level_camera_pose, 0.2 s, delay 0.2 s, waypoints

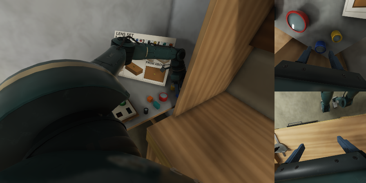R 361 305 -149, 0 100 -1, -54 1 84, 110. L 249 472 528, 24 96 -17, 56 1 83, 58. Base. Head 57 43. Camera 1376, 0 68 73, 100 0 0
R590576213500600499446501584110 L562618382524596483556501583058 B500500500 E500500

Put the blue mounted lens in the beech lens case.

R590576213500600500446500584110 L563621382524596483556501583058 B499500500
